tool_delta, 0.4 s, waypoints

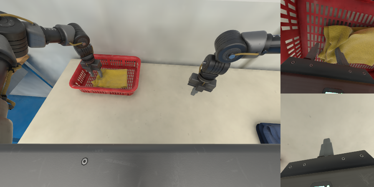R 299 505 319, 0 100 0, 91 -1 -42, 0. L -301 557 499, 0 100 0, 99 0 -15, 54. Base. Head 0 58. Camera 1396, 0 85 53, 100 0 0

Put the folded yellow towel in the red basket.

R500500500 L508514472500500493501 B500500500
